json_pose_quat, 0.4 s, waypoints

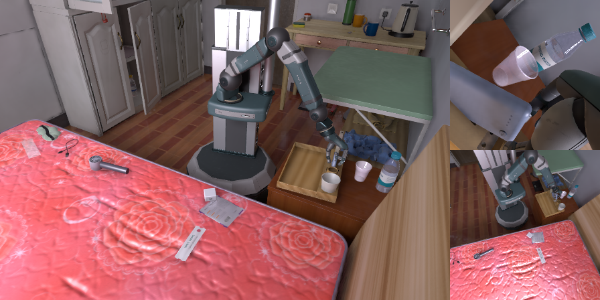R 294 550 89, 21 -3 -98, 13 99 0, 17, tips 15 24 124, 16 69 125, 6 43 74. Base. Camera 1474 367 906, -79 -22 -57, -27 96 1
{"arm": {"position": [0.294, 0.550, 0.089], "rotation": [0.107, 0.065, 0.992, -0.007], "gripper": 0.017, "thumb": [0.015, 0.024, 0.124], "index": [0.016, 0.069, 0.125], "middle": [0.006, 0.043, 0.074]}, "base": [0.000, 0.000, 0.000]}

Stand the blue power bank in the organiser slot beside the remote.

{"arm": {"position": [0.294, 0.550, 0.077], "rotation": [0.108, 0.065, 0.992, -0.007], "gripper": 0.011, "thumb": [0.015, 0.031, 0.123], "index": [0.016, 0.064, 0.124], "middle": [0.006, 0.044, 0.074]}}
